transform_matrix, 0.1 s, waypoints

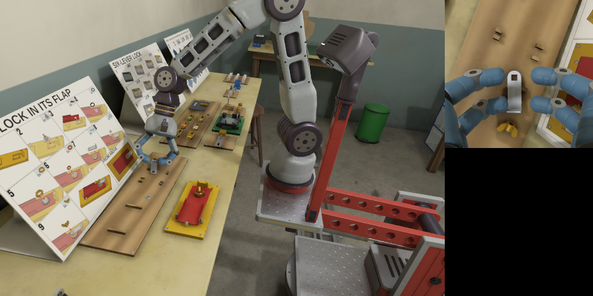R 748 229 40, 8 41 -91, 89 38 25, 25, tips 18 -21 131, 18 20 130, -18 20 131, -18 -21 131. Base. Camera 440 942 539, 12 -86 -49, -98 -19 8
matrix: -0.446 0.891 0.084 0.748 0.832 0.379 0.406 0.229 0.330 0.251 -0.910 0.040; gripper: 0.025; thumb: 0.018 -0.021 0.131; index: 0.018 0.020 0.130; middle: -0.018 0.020 0.131; ring: -0.018 -0.021 0.131
base: 0.000 0.000 0.000

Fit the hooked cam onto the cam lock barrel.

matrix: -0.446 0.891 0.083 0.749 0.832 0.379 0.406 0.229 0.330 0.250 -0.910 0.036; gripper: 0.024; thumb: 0.018 -0.020 0.131; ring: -0.018 -0.020 0.131
base: 0.000 -0.001 0.000
